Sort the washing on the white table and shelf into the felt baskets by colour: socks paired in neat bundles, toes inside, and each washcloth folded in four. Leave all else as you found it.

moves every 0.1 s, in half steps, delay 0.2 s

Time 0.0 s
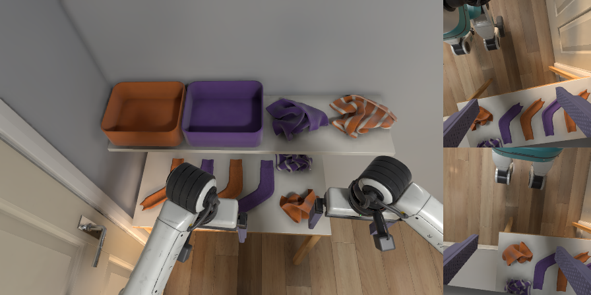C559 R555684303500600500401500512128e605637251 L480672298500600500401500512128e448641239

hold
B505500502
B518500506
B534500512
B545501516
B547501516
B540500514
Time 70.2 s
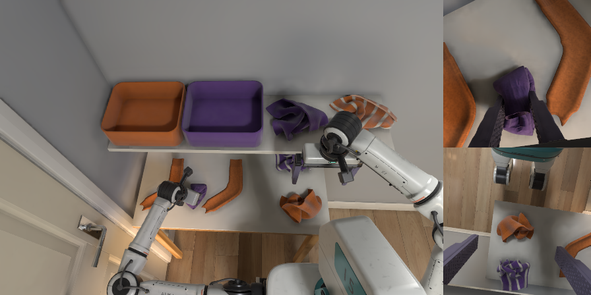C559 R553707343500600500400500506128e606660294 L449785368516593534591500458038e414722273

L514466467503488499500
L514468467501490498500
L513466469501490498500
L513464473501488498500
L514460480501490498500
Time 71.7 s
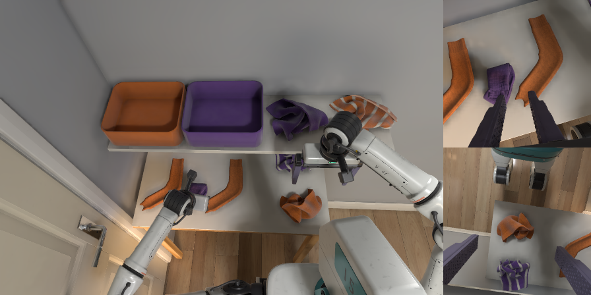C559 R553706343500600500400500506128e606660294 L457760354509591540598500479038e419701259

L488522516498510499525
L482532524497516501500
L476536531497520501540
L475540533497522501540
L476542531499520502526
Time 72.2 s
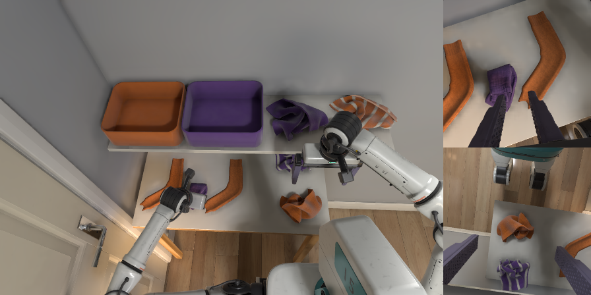C559 R553706343500600500400500506128e606660294 L454766358512592537595500470046e416706265

L483544532499514502500
L487546531499506502500
L491548533499502502500
L494548530
L496548518
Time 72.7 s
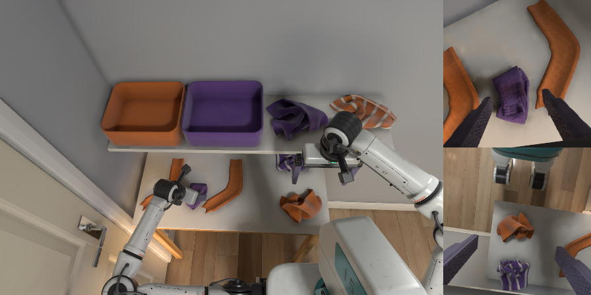C559 R553706343500600500400500506128e606660294 L449778367516593534590500457083e414723274

L499542506
L502534501
L502526501
L500514500
hold
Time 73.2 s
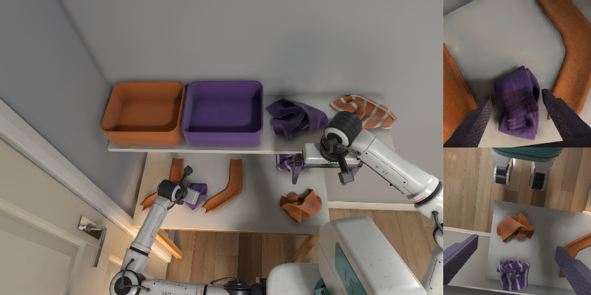C559 R553706343500600500400500506128e606660294 L448790370516593533590500457083e414730276

hold
hold
L500500500500500500483
hold
hold
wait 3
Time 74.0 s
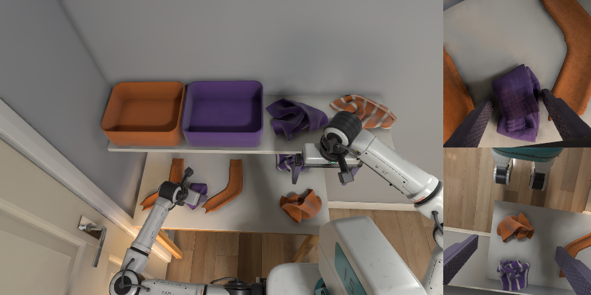C559 R553707343500600500400500506128e606660294 L448791370516593534590500457077e414729276

L500500500500500500484
hold
L500500500500500500490
L500500500500500500490
L500500500500500500493
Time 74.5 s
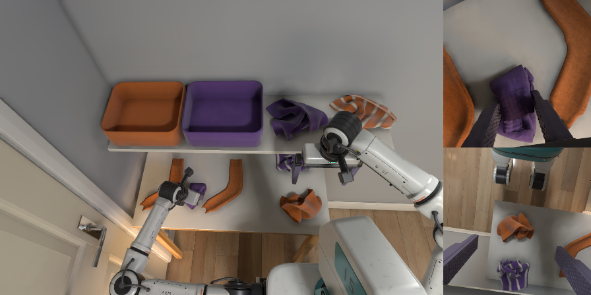C559 R553707343500600500400500506128e606660294 L448791370516593534590500457041e414729276

hold
hold
L500500500500500500504
hold
hold
hold
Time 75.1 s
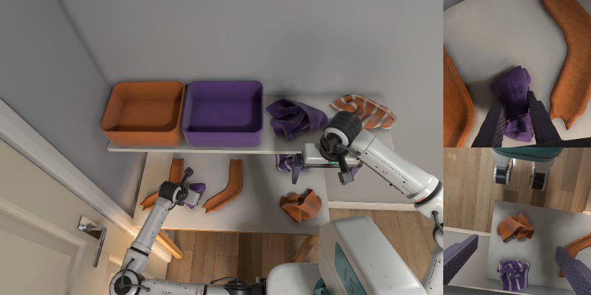C559 R553706343500600500400500506128e606660294 L448791370516593534590500457034e414729276

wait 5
L500500500500500500497
L500500500500500500496
L500500500500500500508
L500500500500500500497
hold
hold
hold
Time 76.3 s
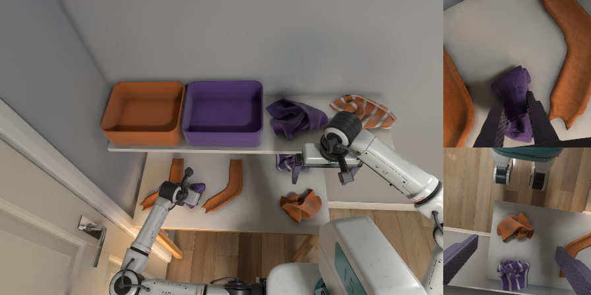C559 R553706343500600500400500506128e606660294 L448791370516593534590500457032e414729276

hold
L500500500500500500497
hold
L500500500500500500497
hold
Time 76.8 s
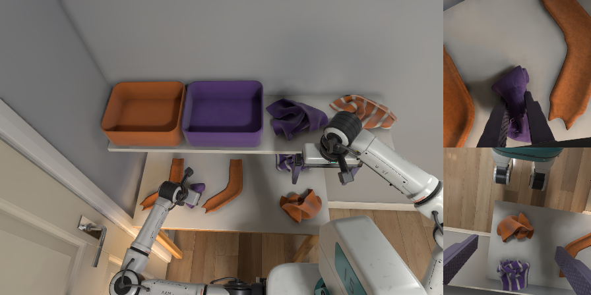C559 R553707343500600500400500506128e606660294 L448791370516593534590500457024e414729276

L500500500500500500497
hold
L500500500500500500497
hold
L500500500500500500497
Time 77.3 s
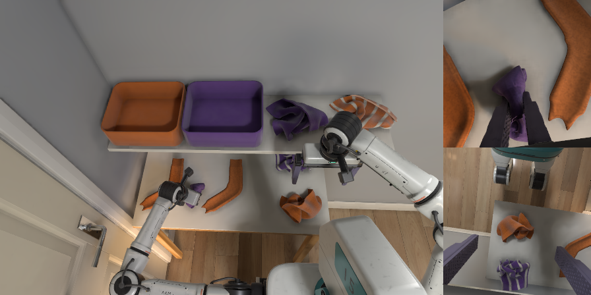C559 R553706343500600500400500506128e606660294 L448790370516593534590500457017e414729276

hold
hold
hold
L499488497
L501474494
L503462488501498498500
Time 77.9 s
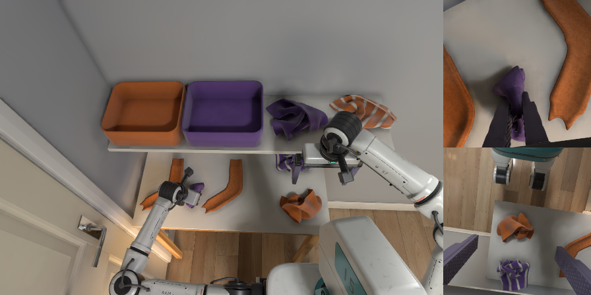C559 R553707343500600500400500506128e606660294 L448789370516593534590500457015e414728276

L505458480503494499500
L511458472503490499500
L513460469503488499500
L514462467503486499497
L516462468503486499496
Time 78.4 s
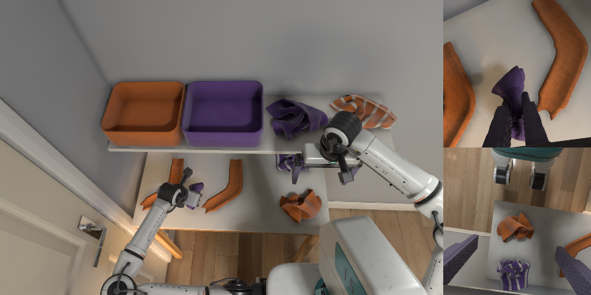C559 R553707343500600500400500506128e606660294 L450779364514592537593500464015e416709269

L518460471501488498508
L518458476501490498497
L519456480501490498500
L518456482498490499500
L517460484498490499500
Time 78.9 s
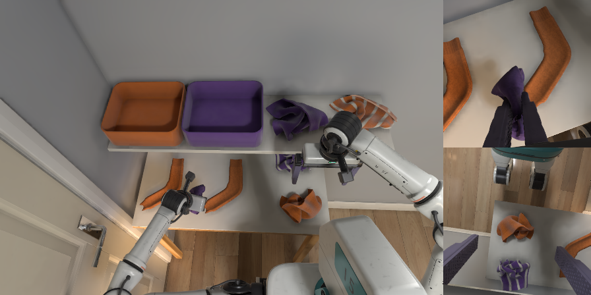C559 R553707343500600500400500506128e606660294 L455767357510591540597500475013e420698260

L516466485500492500500
L511472490500494500500
L508480493
L504490495500498500500
hold
